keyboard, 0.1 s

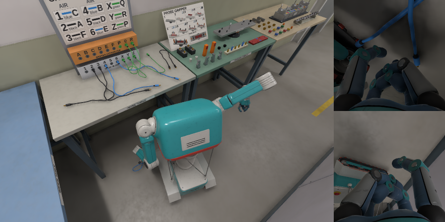R 682 1090 882, 10 96 -27, 13 -28 -95, 0, tips 0 18 95, 15 0 123, 0 -16 67, -15 0 123. L -175 1544 653, 32 93 15, -83 35 -43, 0, tips 0 -18 95, 15 0 123, 0 16 67, -15 0 123. Base. Camera 1597, 1 78 62, 100 -1 0

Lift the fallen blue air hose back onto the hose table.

L> a2 r1 w1 e4
